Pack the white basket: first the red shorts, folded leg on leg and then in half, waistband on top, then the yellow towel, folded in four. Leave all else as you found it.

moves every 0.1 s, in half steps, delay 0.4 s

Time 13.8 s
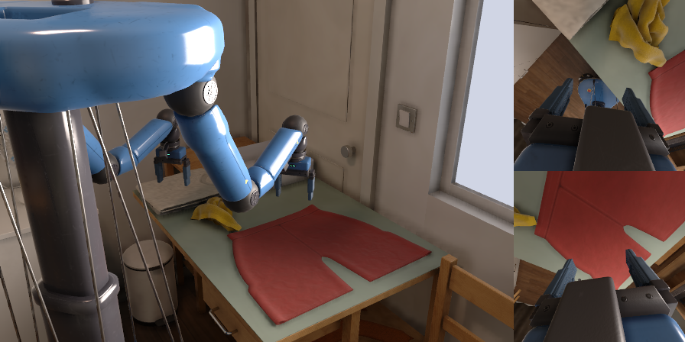C524 R530685607500600500596500470094e489649542 L426691650500600500595500470094e388645581

hold
B501500498
B505500493
R500500500 B510499486
B515499478
B519498472
B522498467
L502500501 B526497462
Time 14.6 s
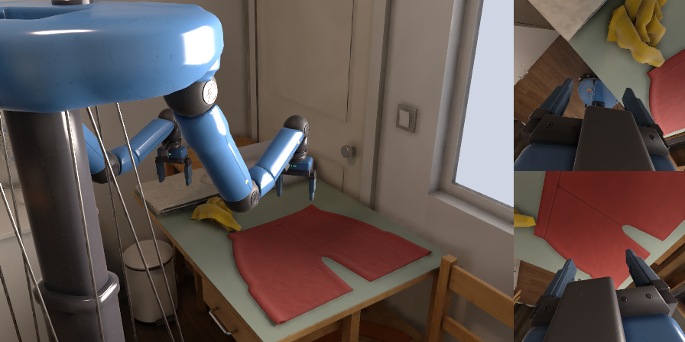C524 R531684606500600500595500469094e490649542 L428690651500600500595500469094e389645582

B528497458
B530497454
B531497453
B532496452
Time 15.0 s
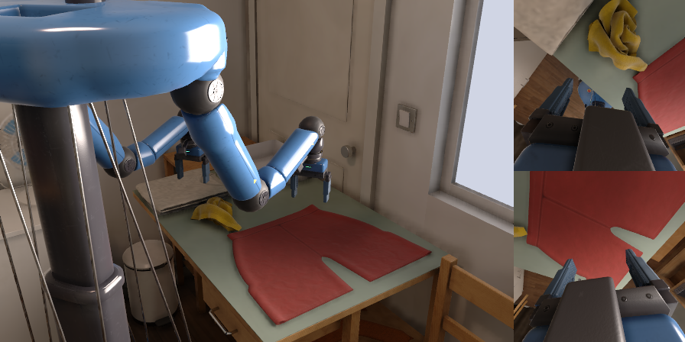C524 R544685603500600500592500460094e496649542 L446691657500600500592500460094e398645591

B531496452
B531496453
B529497456
B526497460
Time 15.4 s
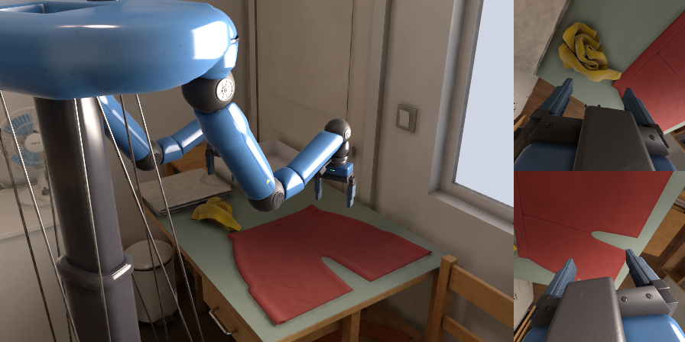C524 R562685595500600500585500448094e506649542 L473691662500600500585500448094e416645603

B523498465
B520498470
B516499475
B512499482
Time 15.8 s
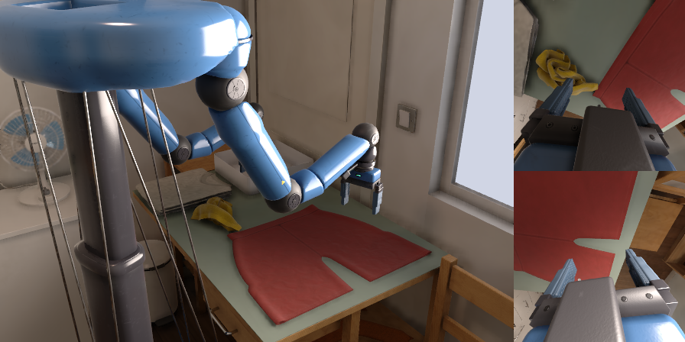C524 R580685585500600500577500436094e517649540 L501691664500600500577500436094e437645614

B507500489
hold
hold
R498494499501500498496 L498496499501500498496
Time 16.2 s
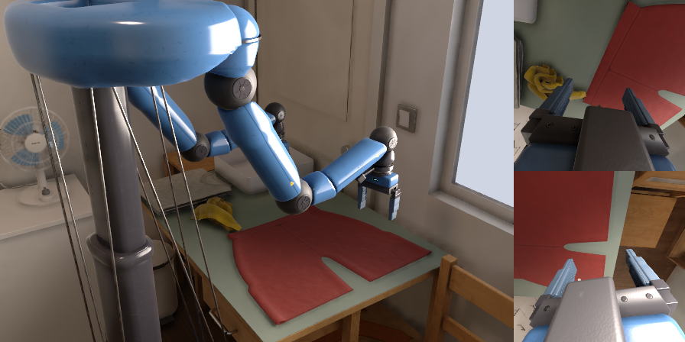C524 R590685577500600500571500430094e523649538 L518691663500600500571500430094e451645619

R514490509502502496500 L509488504502502496500
R533484518504506495491 L523478511504506495491
R547478527506508492500 L537470516506508492500
R554474531507508490484 L542466518507508490493
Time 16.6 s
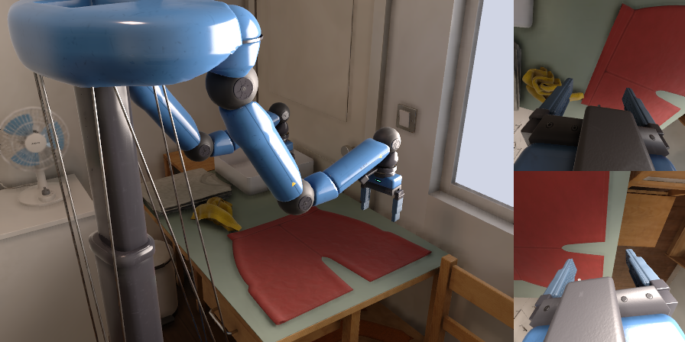C524 R591685576500600500570500429094e525649537 L520691662500600500570500429094e454645620

R559468533510510489500 L543460521510510489500
R563462535511510487494 L547454523511510487494
R567460537509510486500 L549452524511510487500
R567462540510512485493 L550452525511512487493
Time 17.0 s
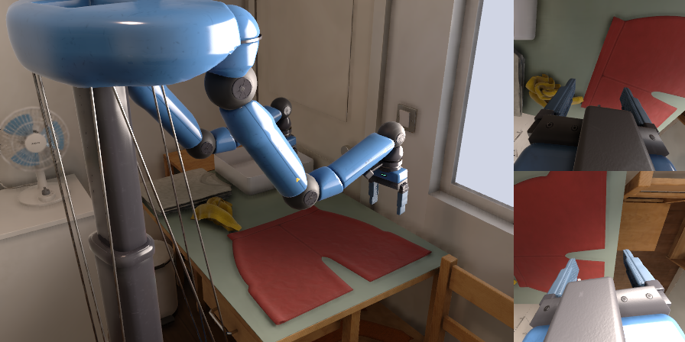C524 R599681580505600503567499426079e528646539 L525686665505600503567499426079e456643621

R567462540511512486500 L550454525509512486500
R567464537511510487495 L549454522509510486495
R563466535510510489500 L546456520511510487500
R554468531508510488496 L540462517510508489496
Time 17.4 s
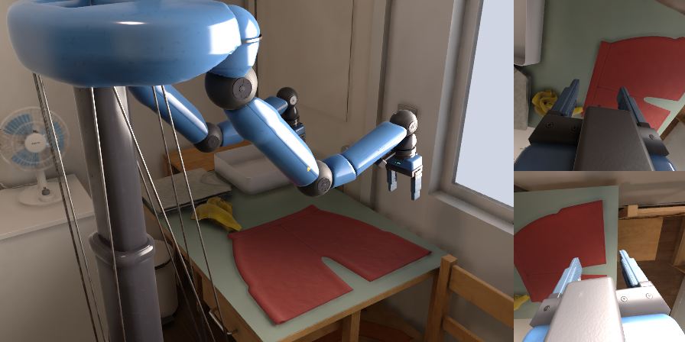C524 R613673588515598510561499421066e537639544 L536676670514598510561499421066e461638623

R545472526507508490500 L532468516507508490500
R535478519506506492500 L525472512504506491500
R519486511 L514484507
hold
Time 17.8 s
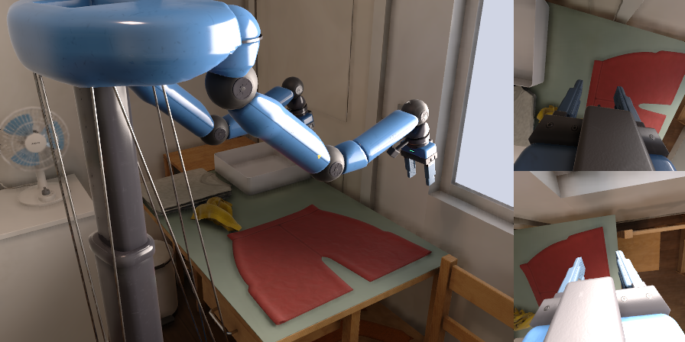C524 R627665596524596515554500416056e545631549 L547666675525596516554500416056e466633626

R500500500
hold
hold
hold
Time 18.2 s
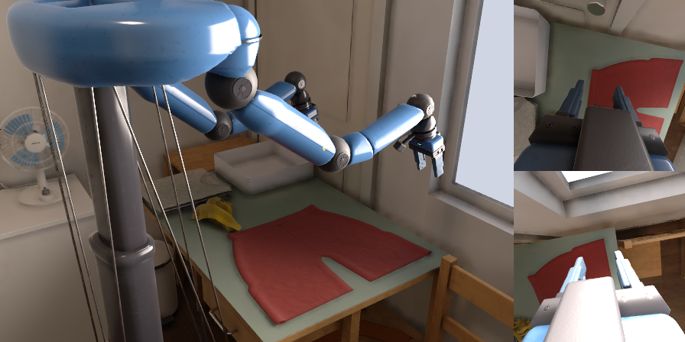C524 R634662600529594517551500414056e549625551 L552662677530594517551500414056e469630627

hold
R501498498 L501498498
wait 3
R498502499 L498502499
R498508499e498512499 L498508499e500510500
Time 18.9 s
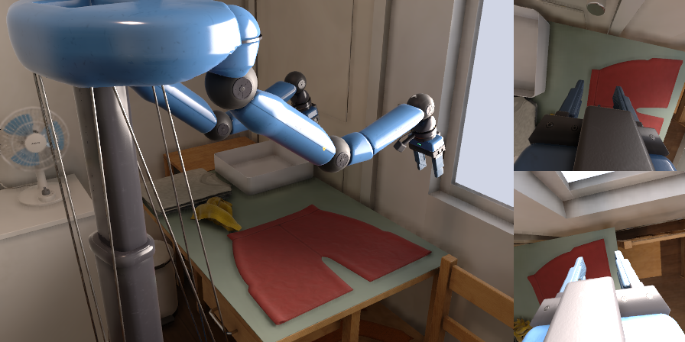C524 R634662600529594517551500414056e549625551 L552662677530594517551499414056e469630627

R500518500e498522499 L500518500e500520500
R500528500e500530500 L500528500e500528500
R500534500e500536500 L500536500e500536500
R500544500e498542499 L500544500e500542500
R500550500e498546499 L500550500e498544499
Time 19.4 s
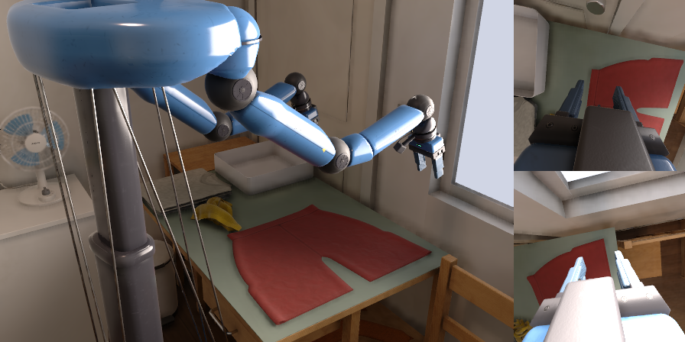C524 R634663600530594517551500414056e549626551 L552663677530594517551500414056e469631627

R500550500e498546499 L500550500e498544499
R498544499e498544499 L498544499e500544500
R498540499e498542499 L498540499e500542500
R500540500e498542499 L500540500e500540500
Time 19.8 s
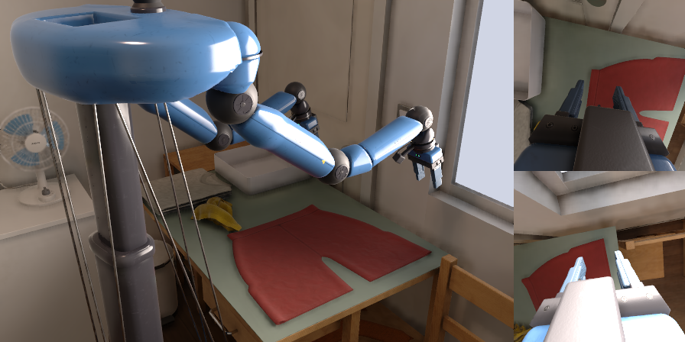C524 R634672600529594517551500414056e549634551 L552672677530594517551500414056e469639627

R500542500e500542500 L500540500e500542500
R500542500e500544500 L500540500e500542500
R500542500e498544499 L498542499e500544500
R498542499e498544499 L498544499e500544500
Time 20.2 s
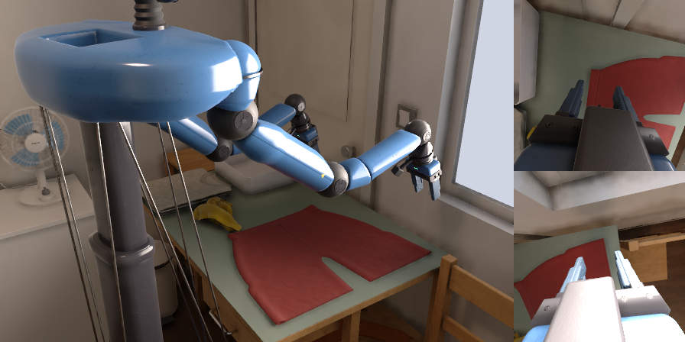C524 R634682600529594517551500414056e549644551 L552682677530594517551500414056e468648627

R498538499e498542499 L500540500e500542500
R500538500e500542500 L500540500e500540500
R500540500e500542500 L500540500e500542500
R500542500e498544499 L498542499e500542500
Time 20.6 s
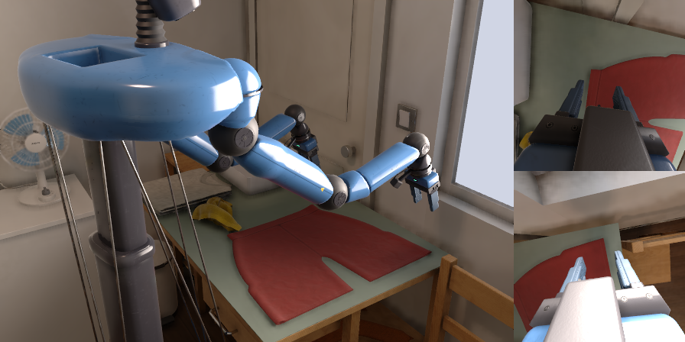C524 R634692600529594517551500414056e549653551 L552692677530594517551500414056e469658627

R500544500e498544499 L500542500e501542498
R500542500e498544499 L500540500e501542498
R498540499e500544500 L500540500e500542500
R500540500e500544500 L498542499e500542500
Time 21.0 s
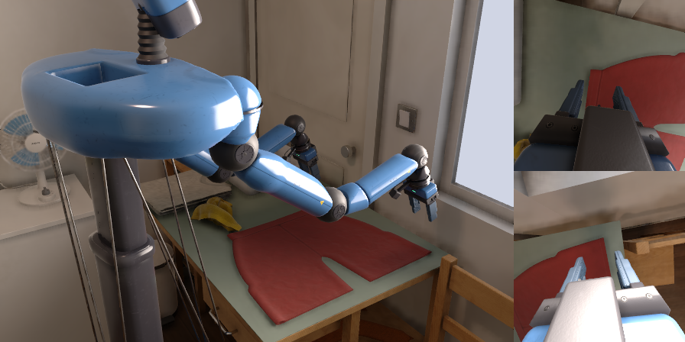C524 R634701600529594517551500414056e549663551 L552701677530594517551500414056e469667627

R500542500e498544499 L498544499e501544498
R500542500e498544499 L500542500e501542498
R498538499e500542500 L500538500e500540500
R500530500e500540500 L500528500e502538501
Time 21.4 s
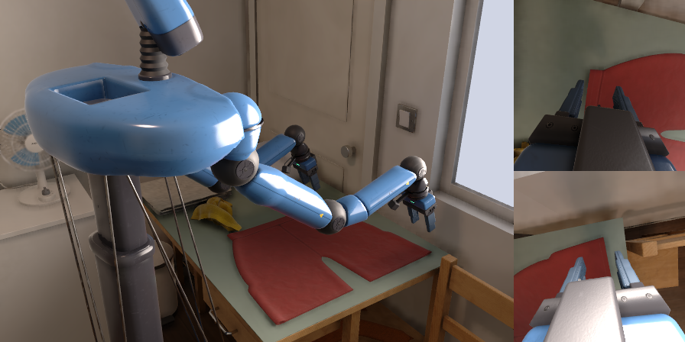C524 R634711600529594517551500414056e549672551 L552711677530594517551500414056e469677627

R500520500e502530501 L500520500e502528501
R500510500 L500510500
hold
hold
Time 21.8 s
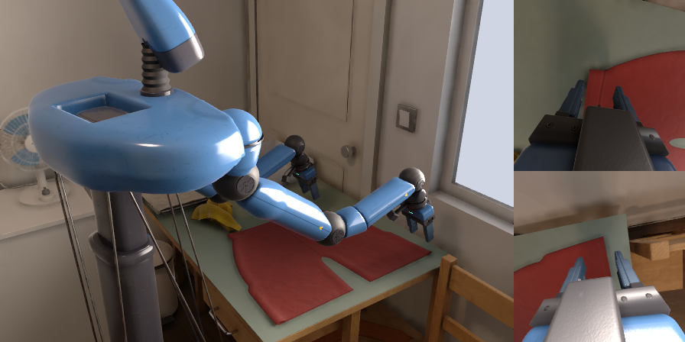C524 R634720600529594517551500414056e549682551 L552720677530594517551500414056e469686627

R498500499
hold
hold
R504510502 L500512500
